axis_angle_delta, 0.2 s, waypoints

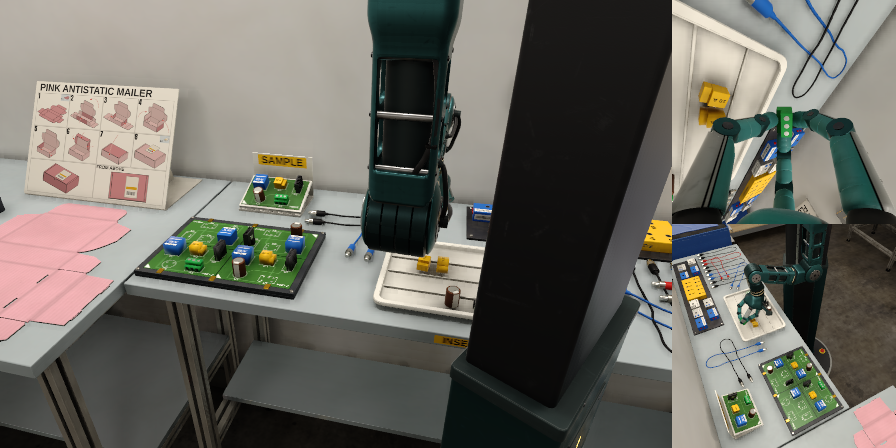R 228 -289 97, 28 -53 -80, 33 -73 60, 17, tips 0 -17 152, 15 9 151, -14 8 151. Base. Camera -211 431 534, 60 -64 -49, -73 -68 -1

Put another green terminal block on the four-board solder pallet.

position: 4.0 2.3 0.2; rotation: -0.20 0.35 0.92 22.0; gripper: 0.2; thumb: 0.0 0.6 -0.3; index: -0.9 -0.6 -0.5; middle: 0.6 -0.3 -0.3
base: 0.0 0.0 0.0
